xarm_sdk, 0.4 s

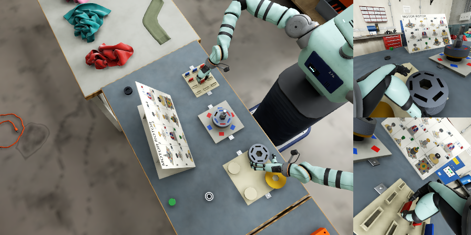R 512 -344 33, 0 0 -100, 100 -1 0, 14, tips 13 20 104, 13 57 106, 5 36 62. L 499 178 48, -11 -63 -77, -99 17 0, 81, tips 13 19 99, 18 -98 99, 3 -98 100. Base. Camera 930 186 1279, -14 -31 -94, -86 50 -4
right.set_servo_cartesian([511.8, -344.2, 33.1, -179.9, 0.0, 89.7])
right.set_gripper_position(149)
right.move_thumb(13.0, 20.1, 104.4)
right.move_index(13.0, 57.5, 105.7)
right.move_middle(4.8, 36.2, 62.0)
left.set_servo_cartesian([498.6, 178.0, 47.8, -179.9, -39.9, -100.0])
left.set_gripper_position(850)
left.move_thumb(12.7, 19.2, 98.9)
left.move_index(17.8, -97.6, 99.4)
left.move_middle(3.5, -98.3, 100.3)
base.move(0.0, 0.0, 0.0)

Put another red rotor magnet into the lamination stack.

right.set_servo_cartesian([512.7, -341.4, 50.9, -179.9, 0.0, 90.2])
right.set_gripper_position(0)
right.move_thumb(13.4, 28.2, 102.6)
right.move_index(13.3, 48.1, 103.1)
right.move_middle(4.8, 36.2, 60.0)
left.set_servo_cartesian([498.4, 178.0, 48.0, -179.9, -39.9, -100.0])
left.move_thumb(12.7, 19.6, 98.3)
left.move_index(17.8, -97.7, 98.8)
left.move_middle(3.4, -98.2, 100.4)
base.move(0.1, -0.1, 0.0)
